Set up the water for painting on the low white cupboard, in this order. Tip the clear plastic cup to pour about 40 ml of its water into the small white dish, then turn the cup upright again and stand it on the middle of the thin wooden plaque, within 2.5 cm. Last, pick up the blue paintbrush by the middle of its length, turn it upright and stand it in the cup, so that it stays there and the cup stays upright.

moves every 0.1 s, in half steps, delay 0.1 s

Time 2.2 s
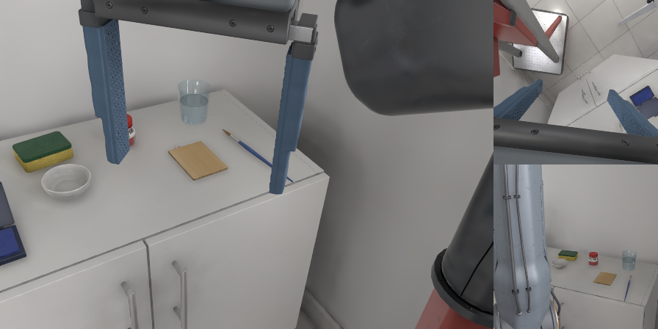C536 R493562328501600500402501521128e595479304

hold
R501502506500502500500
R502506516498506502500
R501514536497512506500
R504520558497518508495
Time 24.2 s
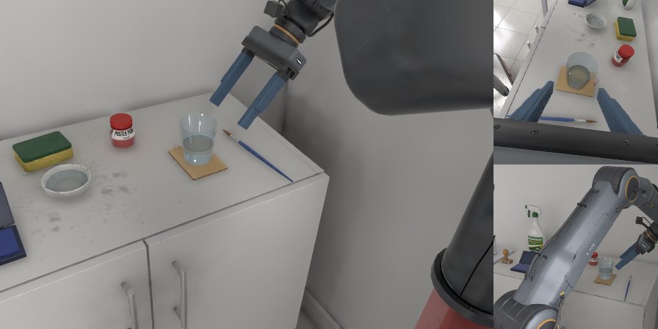C536 R499620452446575462438496578087e564521387

R514488495516468496500
R516492494518468496480
R518492494518466496500
R520494494518466496485
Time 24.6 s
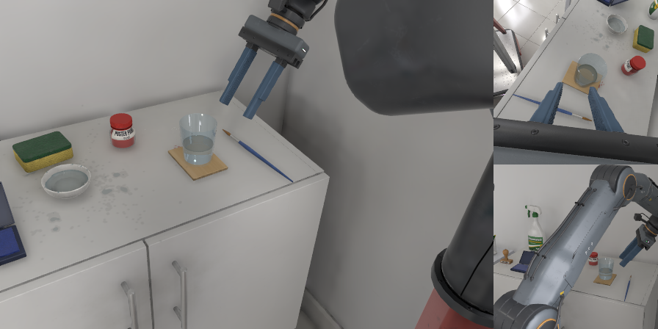C536 R503617451458581460421488560051e562520386

R520496494518466496500
R520498494516466498496
R520504494516468496500
R522506494518468496500
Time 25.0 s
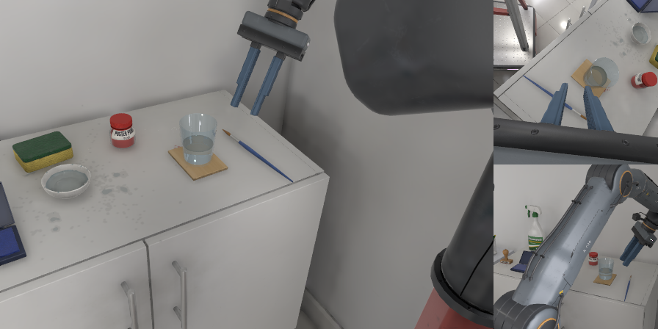C536 R507617450469587462408483536032e561518384

R518506496518466496500
R518510498518466496500
R514512499518466496500
R512514499518466496500
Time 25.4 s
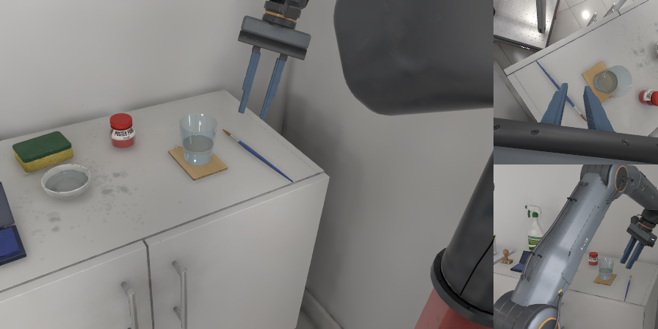C536 R511618449481593467402483509032e560515380

R508516501518468496500
R508516503518468496500
R506516501518466496500
R504514502518466496500
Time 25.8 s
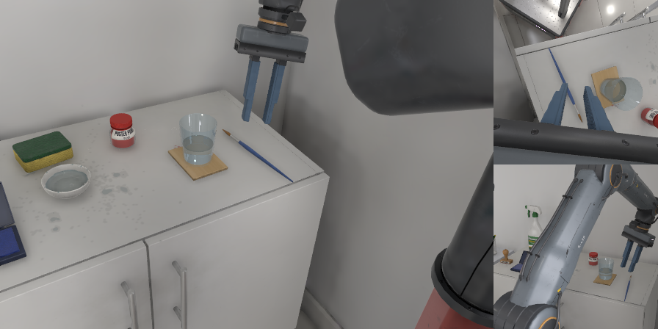C536 R513622450490597476403485481032e558512377

R506514501518468498500
R506516503518468498500
R506514503518466496500
R504514504516468496500
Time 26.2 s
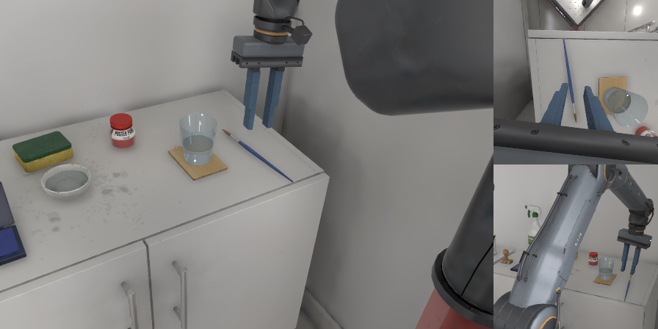C536 R514626450497599489412492453032e556508372

R504512504516472496500
R504512502514476497500
R502508502510482499500
R502504502506488499500
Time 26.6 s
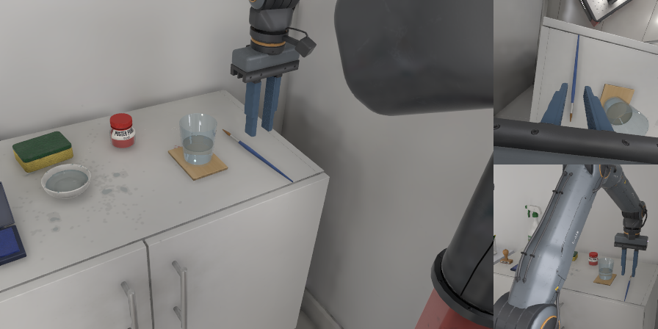C536 R515628451500600499423499437032e556505369

hold
hold
hold
hold
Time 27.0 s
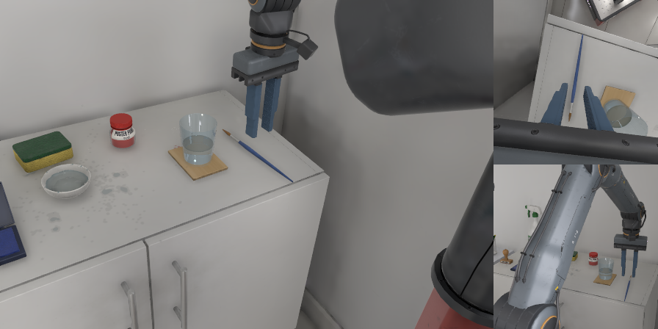C536 R515629451500600500424500435032e556505368

hold
hold
hold
hold
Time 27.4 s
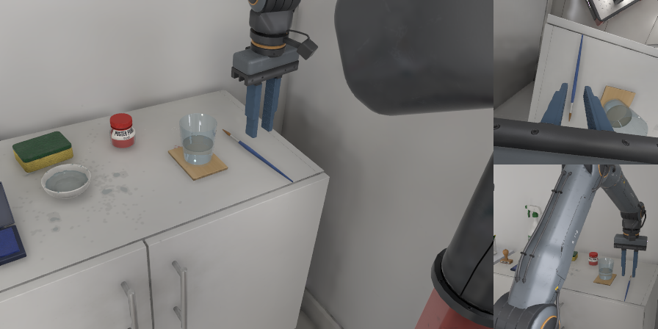C536 R515629451500600500424500435032e556505368

hold
hold
hold
hold
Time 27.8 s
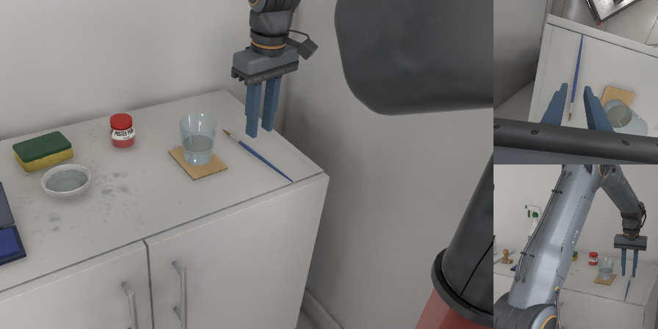C536 R515629451500600500424500435032e556505368

hold
hold
hold
hold
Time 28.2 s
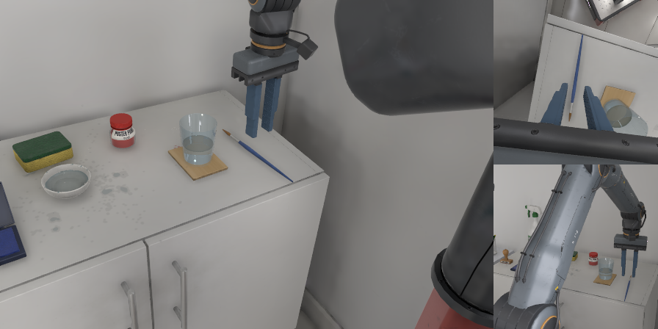C536 R515629451500600500424500435032e556505368

hold
hold
hold
hold
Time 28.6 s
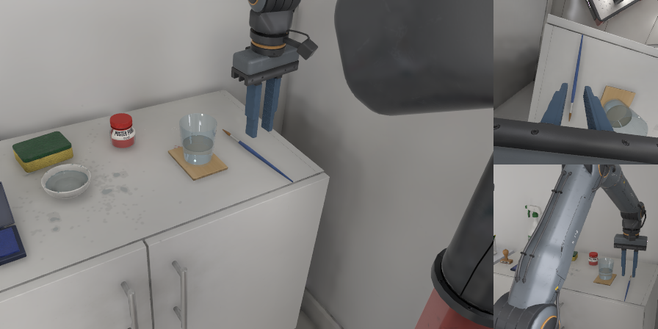C536 R515629451500600500424500435032e556505368

hold
hold
hold
hold
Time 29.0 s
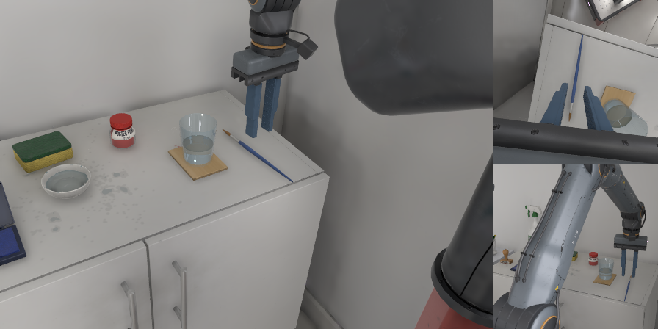C536 R515629451500600500424500435032e556505368

hold
hold
hold
hold
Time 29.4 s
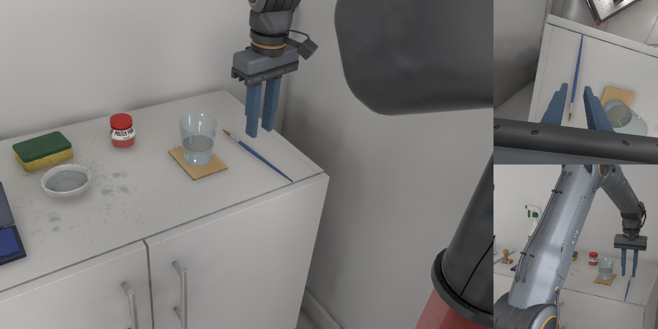C536 R515629451500600500424500435032e556505368

hold
hold
hold
hold
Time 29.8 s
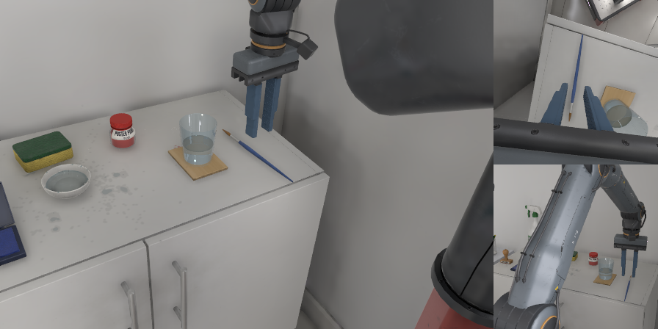C536 R515629451500600500424500435032e556505368

hold
hold
hold
hold
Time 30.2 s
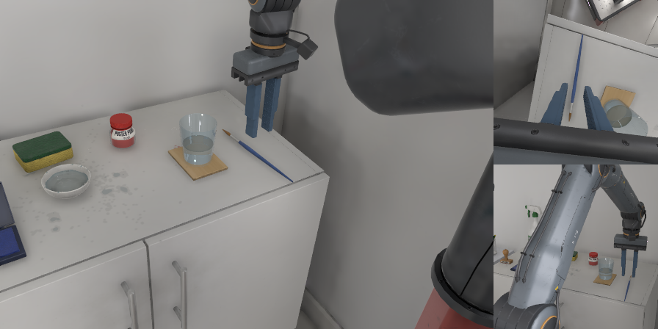C536 R515629451500600500424500435032e556505368

hold
hold
hold
hold
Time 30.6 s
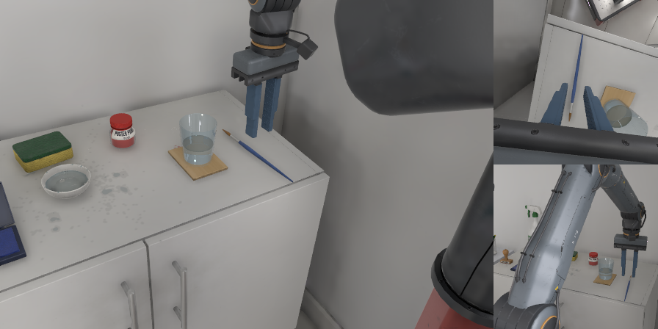C536 R515629451500600500424500435032e556505368

hold
hold
hold
hold
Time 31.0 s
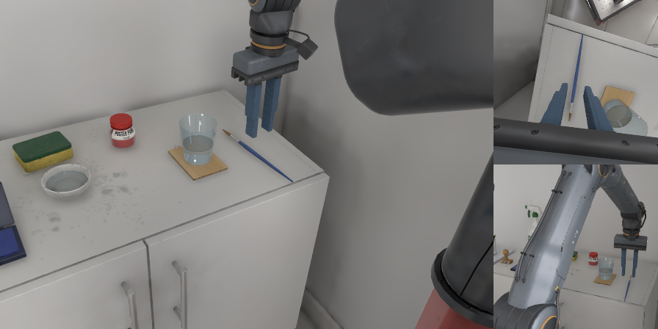C536 R515629451500600500424500435032e556505368

hold
hold
hold
hold
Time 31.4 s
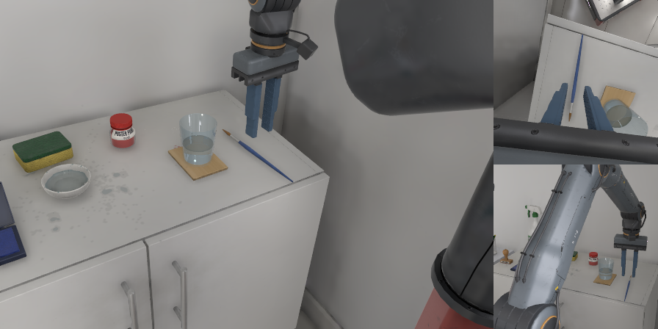C536 R515629451500600500424500435032e556505368

hold
hold
hold
hold
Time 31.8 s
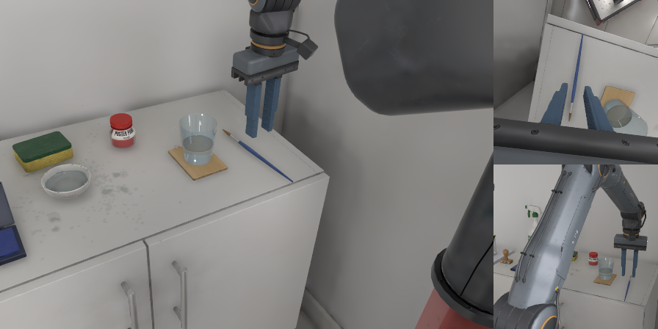C536 R515629451500600500424500435032e556505368

hold
hold
hold
hold
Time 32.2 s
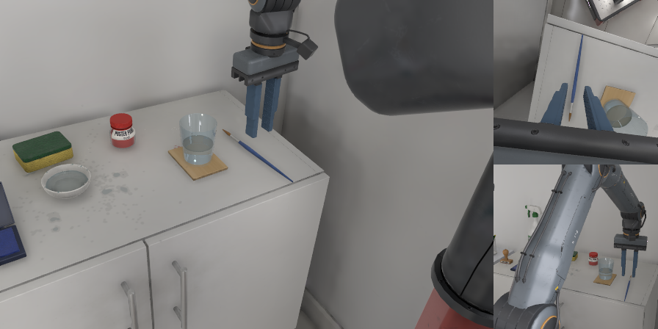C536 R515629451500600500424500435032e556505368

hold
hold
hold
hold
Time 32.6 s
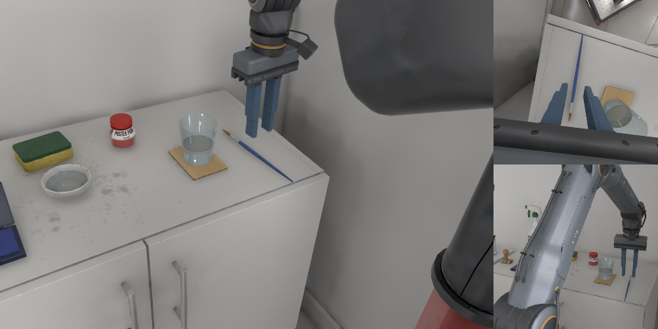C536 R515629451500600500424500435032e556505368

hold
hold
hold
hold
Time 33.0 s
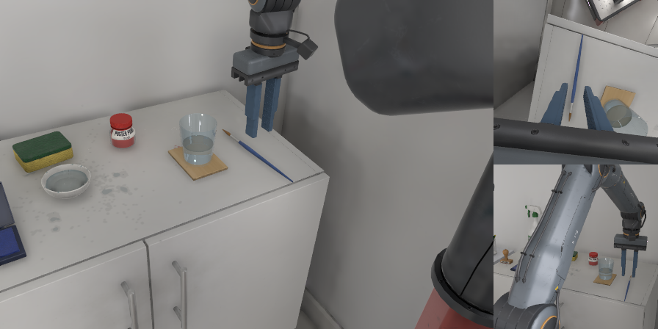C536 R515629451500600500424500435032e556505368

hold
R500510500
R500522500500500500496
R500542502
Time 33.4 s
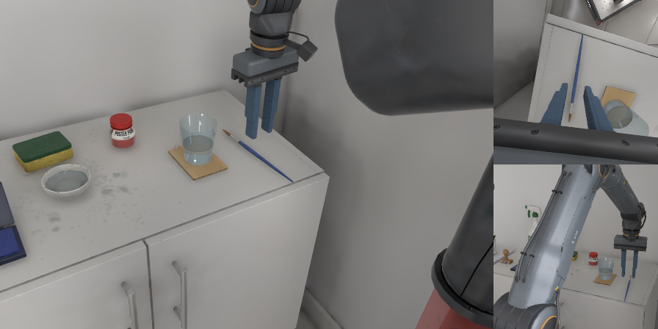C536 R515630451500600500424500435032e556505369

R500554502
R502554500
R502542500
R500528500500500500496
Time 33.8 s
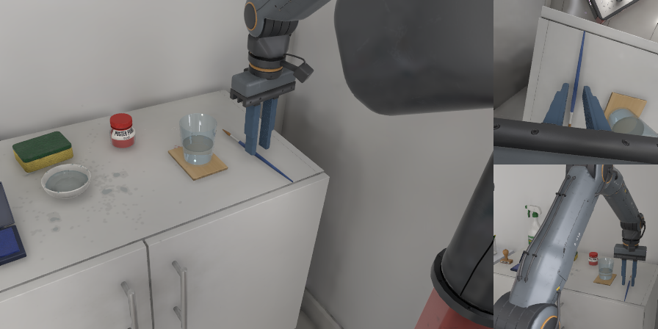C536 R516641451500600500424500435028e554509372

R500514500
hold
hold
R500500500500500500496
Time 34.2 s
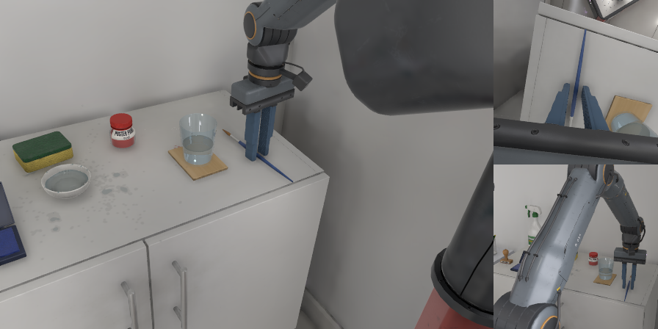C536 R516644451500600500424500435024e554511374

hold
R500500500500500500496
hold
R500498500500500500496
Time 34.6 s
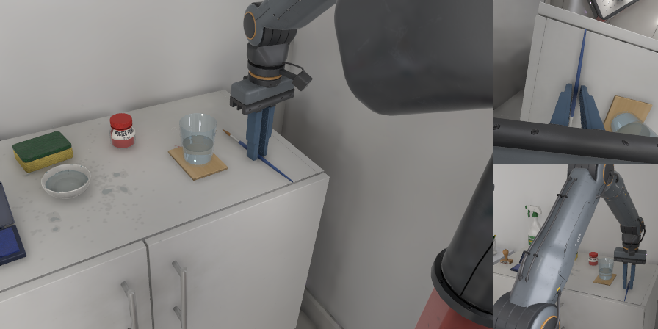C536 R515644451500600500424500435016e553511374

hold
R500500500500500500497
hold
R500500500500500500497
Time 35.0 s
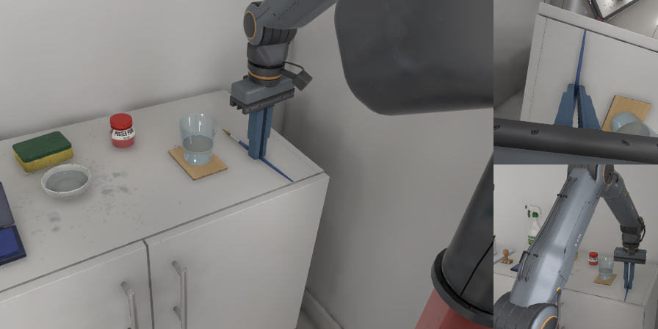C536 R515643451500600500424500435008e553511374

hold
hold
hold
hold
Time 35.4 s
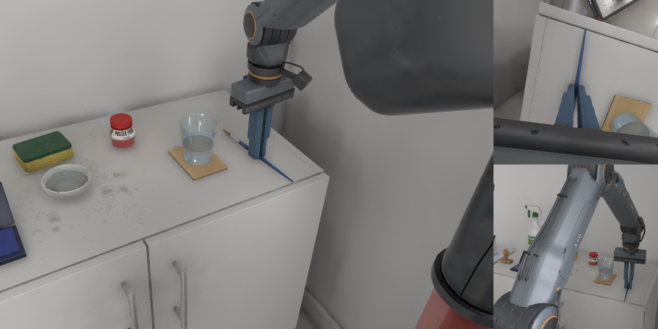C536 R515643451500600500424500435007e553511374

hold
hold
hold
hold
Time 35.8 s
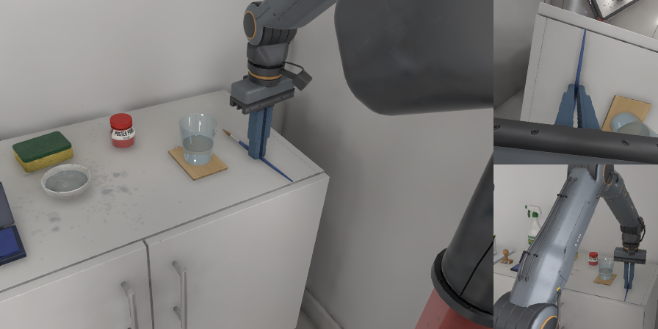C536 R515643451500600500424500435007e553511374

hold
hold
hold
hold
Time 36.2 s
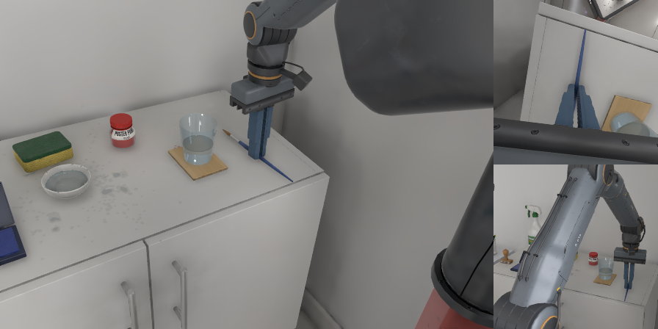C536 R515643451500600500424500435007e553511374

hold
hold
hold
hold
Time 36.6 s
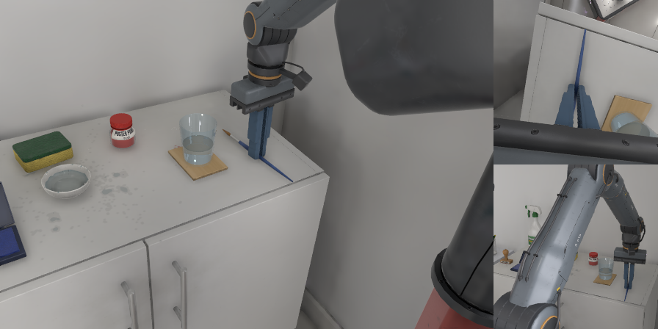C536 R515643451500600500424500435007e553511374

hold
hold
hold
hold
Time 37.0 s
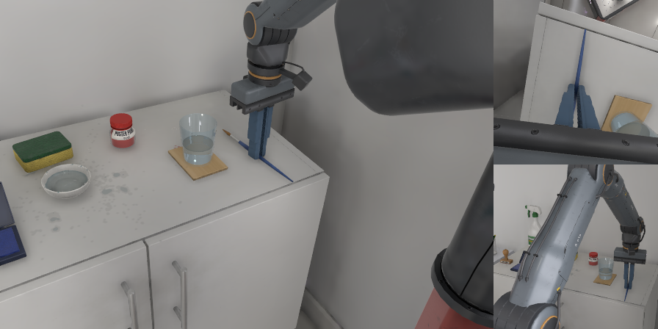C536 R515643451500600500424500435007e553511374

hold
hold
hold
R500494500
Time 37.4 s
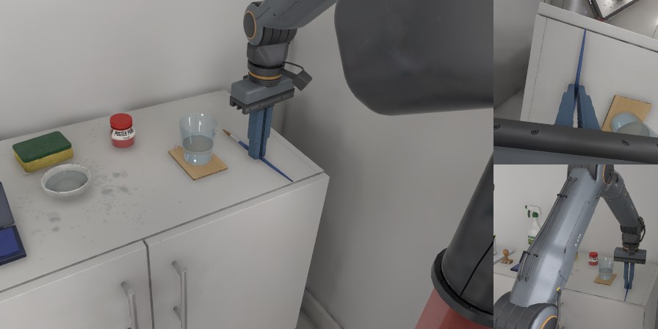C536 R515643451500600500424500435007e553511374

R500486500
R500472498502498498500
R500460498500496496500
R500450498499492490500
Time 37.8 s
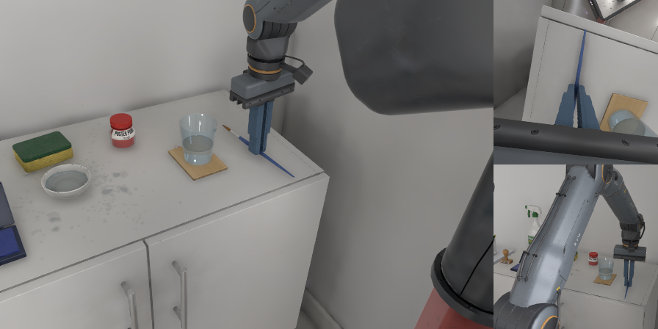C536 R515639451501600500425501434007e554510372

R500446498498486482500
R498440496498482476500
R498442498499480472500
R498444498499478470500
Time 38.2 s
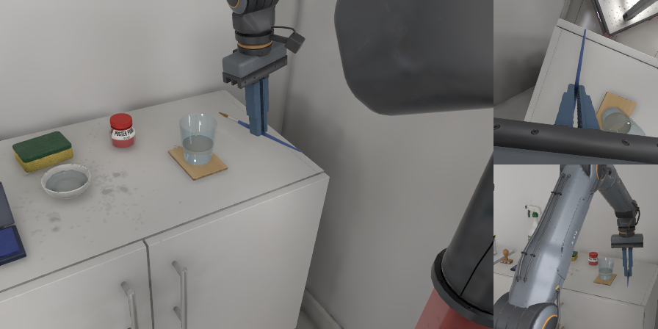C536 R515627450515599500433510426007e552508369

R498444498497478470500
R496446498497478470500
R494448497497478470500
R489452495499478470500
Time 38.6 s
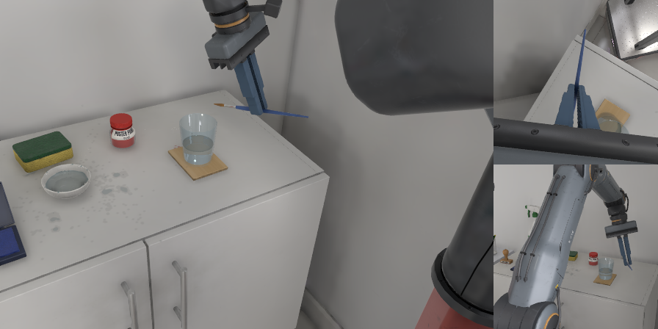C536 R514614450537593503451522416007e545509367

R487456495499478472500
R483458494497478472500
R482462496497480470500
R480462496499480470500
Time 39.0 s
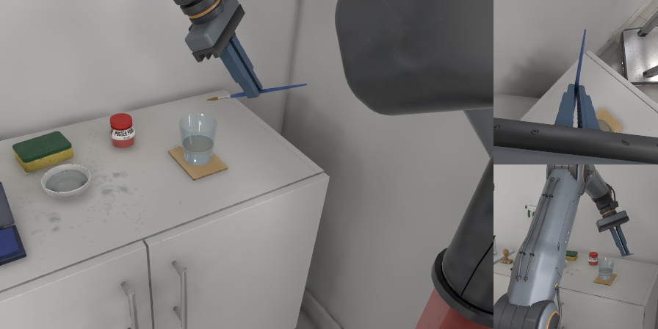C536 R511605449555583510471529409007e538512365

R482460496499478470500
R480464496497478470500
R478470496497478472500
R478474496499478472500
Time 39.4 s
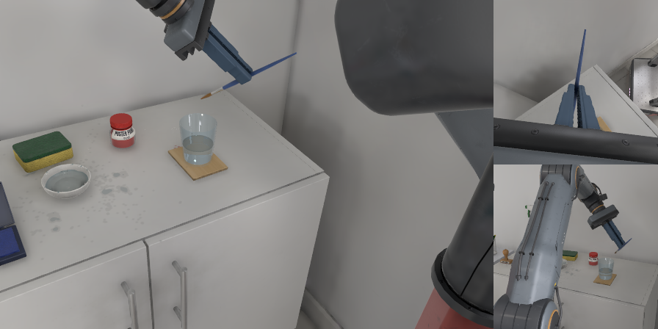C536 R506597448569570519494532405007e530517364

R475474494499478470500
R473480495499478470500
R473480495499478470500
R474480496497478470500
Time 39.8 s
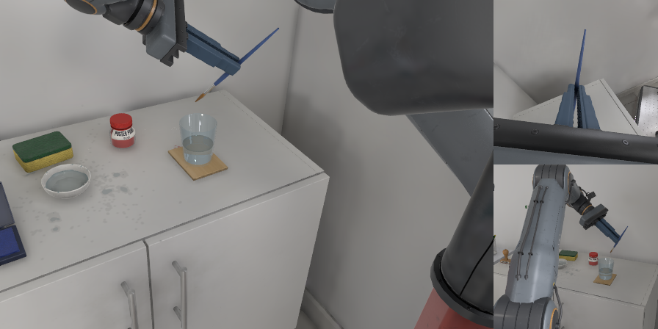C536 R501591447579553531517530406007e523521361

R474482498497478472500
R476486496499478472500
R476490496499478470500
R478494498499478470500
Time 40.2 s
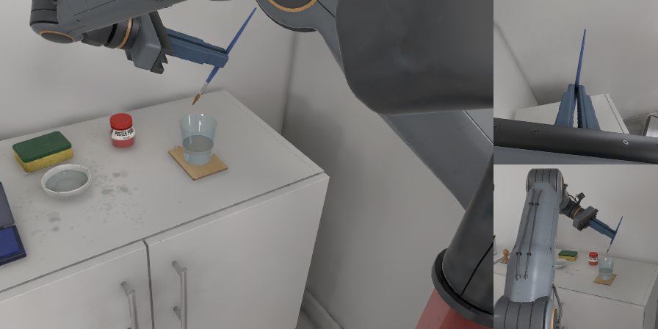C536 R495588446582536544538522410007e517524357

R480494500499476472500
R482496500499478472500
R482498500497478472500
R482498500498480474500
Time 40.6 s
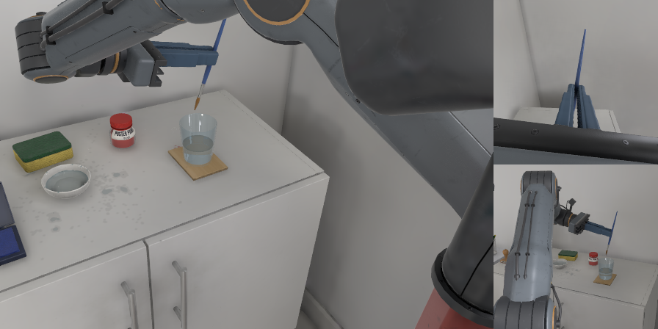C536 R490587446579517559559509420007e513526353

R484498500500484478500
R488500499500488484500
R494500499499492492500
hold
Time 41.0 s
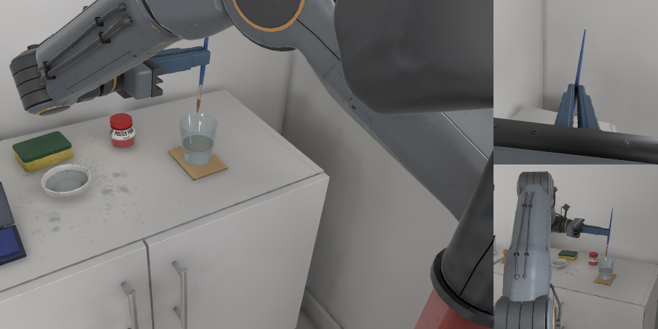C536 R487587446574508566566501425007e512527352

R500500500500500498500
hold
hold
hold
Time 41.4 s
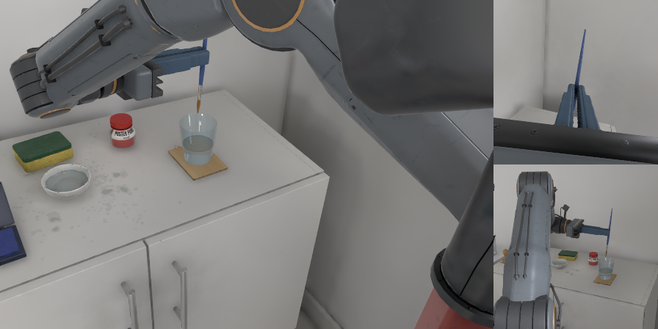C536 R487587446574507567567500426007e512526352

hold
hold
hold
hold
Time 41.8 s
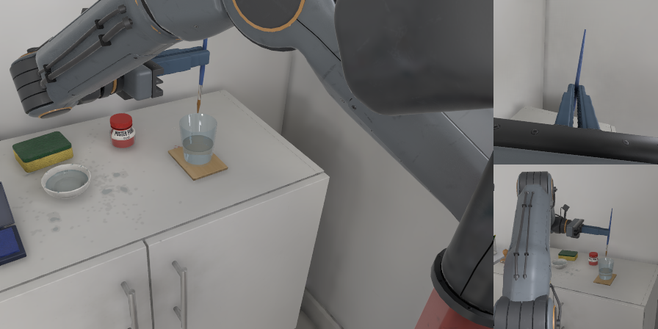C536 R487587446574507567567500426007e512526352

hold
hold
hold
hold
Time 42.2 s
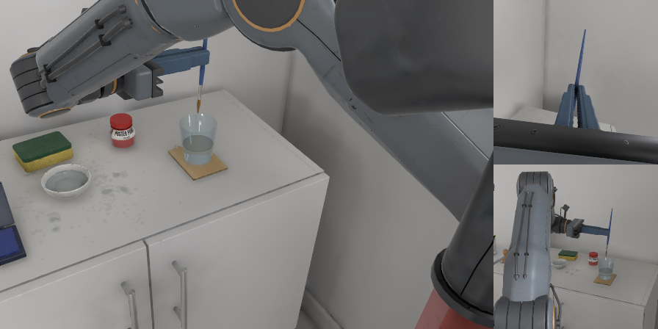C536 R487587446574507567567500426007e512526352

hold
hold
hold
hold
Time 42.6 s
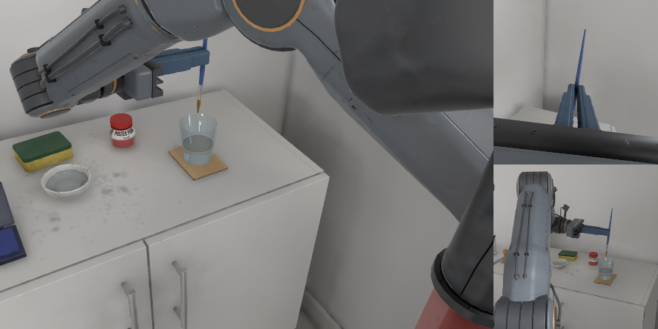C536 R487587446574507567567500426007e512526352

hold
hold
hold
hold
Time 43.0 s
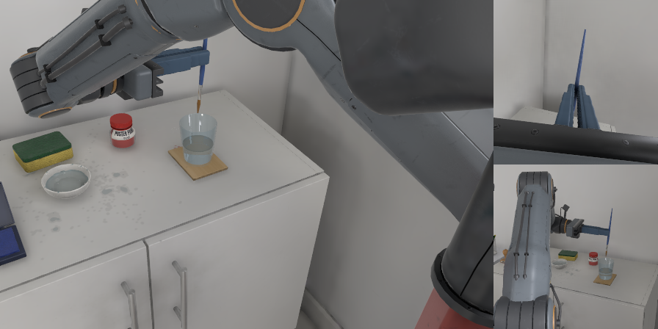C536 R487587446574507567567500426007e512526352

hold
hold
hold
hold
